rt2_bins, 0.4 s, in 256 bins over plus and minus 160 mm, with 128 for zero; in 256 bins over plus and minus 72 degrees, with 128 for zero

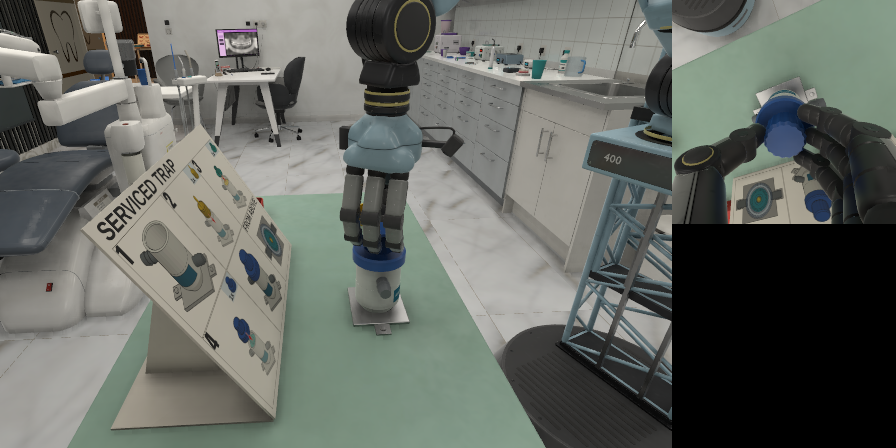R 746 -35 965, 0 0 -100, 72 70 0, 43, tips 0 -33 176, 30 24 177, 0 34 178, -30 24 177. Camera 1037 428 1245, -38 -81 -45, -90 43 -1

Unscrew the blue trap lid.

0 128 129 129 127 128 203 207 128 125 128 128 129 128 128 129 128 128 129 128
